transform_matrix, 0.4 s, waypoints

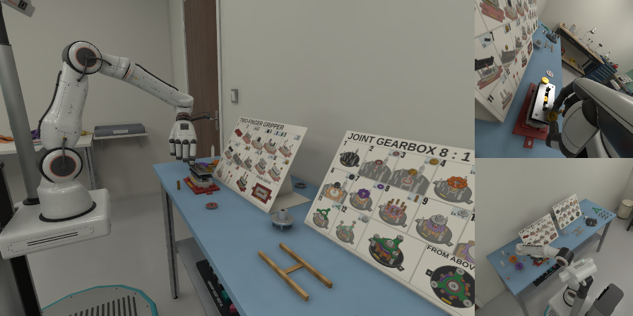R 509 10 73, -4 -3 -100, -27 -96 4, 7, tips 20 45 155, 29 83 157, 9 63 99, -14 59 88, -30 57 79. Base. Camera 232 -1001 387, 43 86 -26, 89 -45 -1
matrix: 0.963 -0.266 -0.040 0.509 -0.267 -0.963 -0.028 0.010 -0.031 0.038 -0.999 0.073; gripper: 0.007; thumb: 0.020 0.045 0.155; index: 0.029 0.083 0.157; middle: 0.009 0.063 0.099; ring: -0.014 0.059 0.088; little: -0.030 0.057 0.079
base: 0.000 0.000 0.000

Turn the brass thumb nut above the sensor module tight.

matrix: 0.963 -0.265 -0.041 0.511 -0.266 -0.964 -0.028 0.010 -0.032 0.038 -0.999 0.072; gripper: 0.011; thumb: 0.027 0.041 0.154; index: 0.025 0.088 0.156; little: -0.030 0.058 0.079
